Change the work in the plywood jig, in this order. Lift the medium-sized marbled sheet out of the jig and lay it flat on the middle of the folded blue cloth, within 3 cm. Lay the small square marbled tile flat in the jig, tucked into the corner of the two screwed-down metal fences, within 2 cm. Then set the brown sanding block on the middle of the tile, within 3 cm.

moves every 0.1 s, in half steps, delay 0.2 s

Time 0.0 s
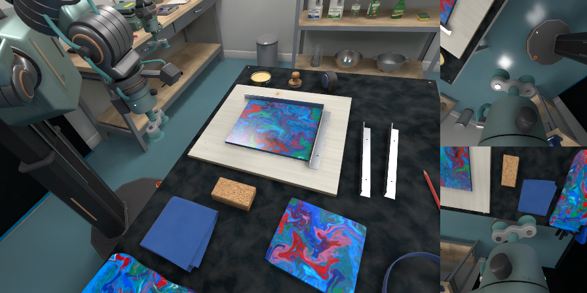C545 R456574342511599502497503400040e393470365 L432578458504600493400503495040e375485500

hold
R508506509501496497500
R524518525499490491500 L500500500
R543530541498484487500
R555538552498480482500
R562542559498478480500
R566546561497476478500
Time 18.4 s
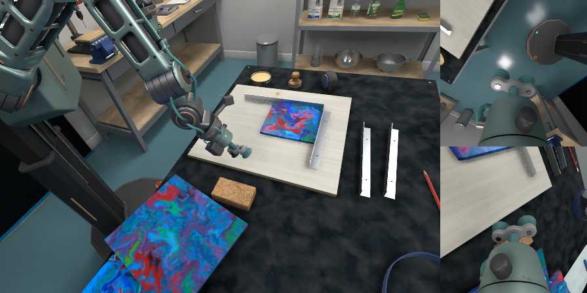C545 R492618354559580492564447445040e434503377 L432578458504600493400503495040e375485500

R482502474
R494502492498500501500
R500500500
hold
hold
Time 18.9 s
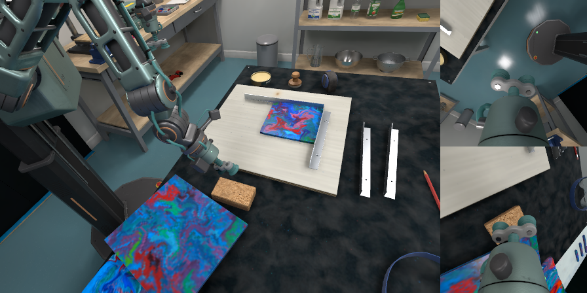C545 R486619345558581488566445449040e434503374 L432578458504600493400503495040e375485500

hold
R499518491507498514460
R496536483515496526500
R495544479519496531500
R497546478519496531500
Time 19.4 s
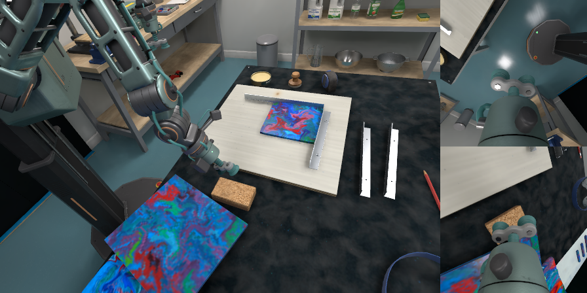C545 R486621345552585492570452447040e435505369 L431578458504600493400503495040e375485500

R496544483515496526500
R499540491511496516500
R506534498506498508500
R511528502
R508516502
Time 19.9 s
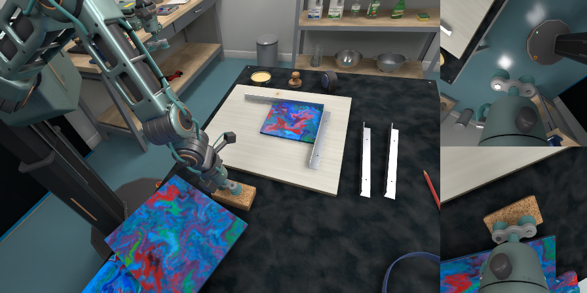C545 R485632340532594505580476445000e439513359 L432578458504600493400503495040e375485500

hold
R501492502
R502478503
R506464505e490474510
R508458512502500496500e487470514
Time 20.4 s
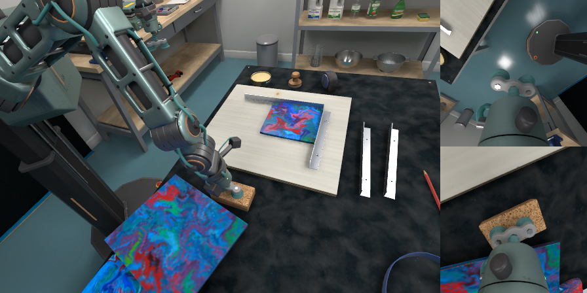C545 R486635341530595506580478445000e440516358 L432578458504600493400503495040e375485500

R514458517e486470512
R514466517
R510480510
R504494502501500494500
hold
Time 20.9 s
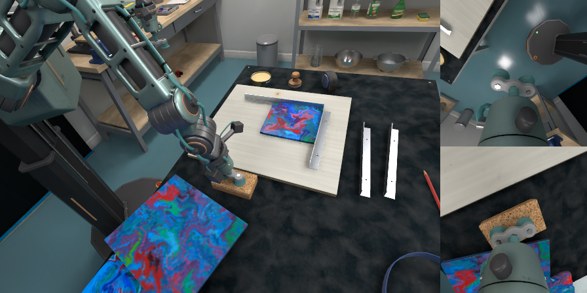C545 R489625344530595506580478445000e437509362 L431578458504600493400503495040e375485500

hold
R516498520
R535496544
R549496564
R558498577499500496500
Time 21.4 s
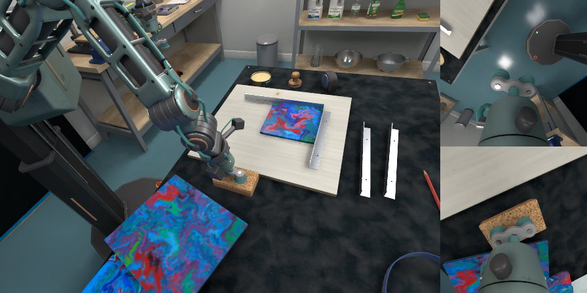C545 R491624346531595507580478445000e437509363 L431578458504600493400503495040e375485500

R563498581
R564496582499500496500
R565494584e512530553
R565494584
R565496587499500496500
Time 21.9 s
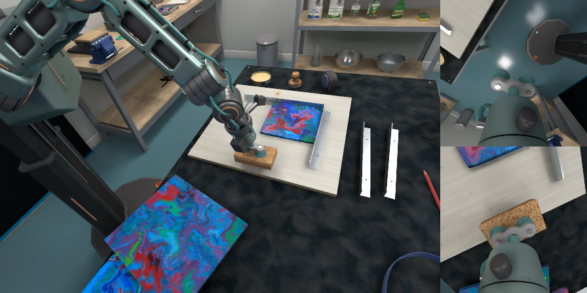C545 R509623368531595505580477445000e441516378 L432578458504600493400503495040e375485500

R565496584
R566496586
R565496584501500494500
R566498581500500493500
R564504579
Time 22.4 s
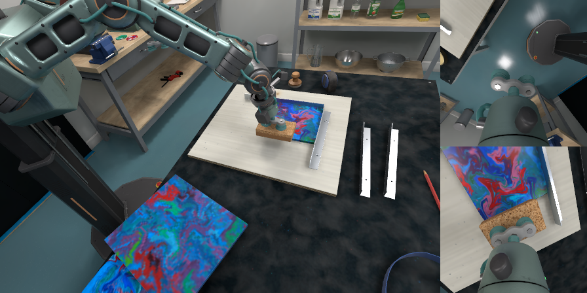C545 R527622392531595505580477445000e445529387 L432578458504600493400503495040e375485500

R550520562
R536534541
R519536521
R509530506
R503516501
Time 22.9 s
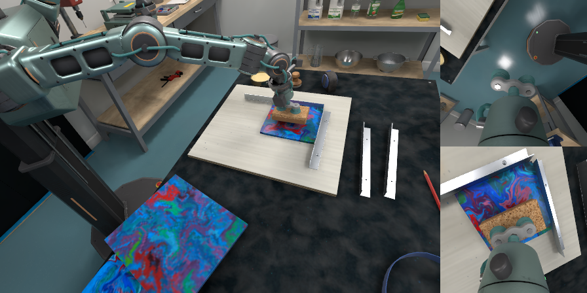C545 R540627408532595504580475445000e447554391 L432578458504600493400503495040e375485500

hold
hold
hold
hold
hold
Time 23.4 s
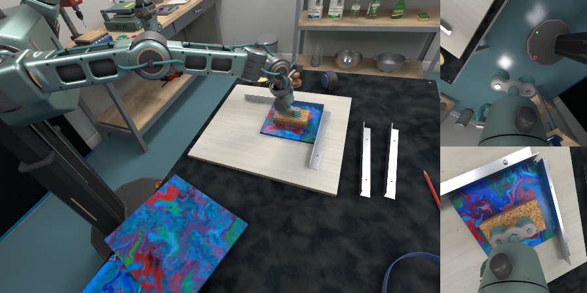C545 R540630409533594504580475445000e447556391 L431578458504600493400503495040e375485500

R506500501
hold
hold
hold
R504500499500500500530
hold
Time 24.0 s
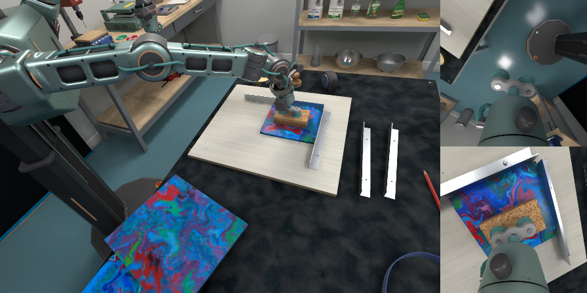C545 R540630409533594504580475445000e447558391 L432578458504600493400503495040e375485500

hold
hold
hold
hold
R498496501
